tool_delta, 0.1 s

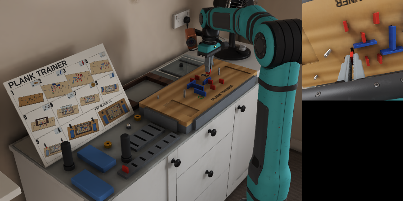R 228 680 1428, 0 100 0, -65 -1 -76, 6. Camera 792, -1 50 86, 100 3 0

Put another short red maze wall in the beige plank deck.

R500500516501500500494
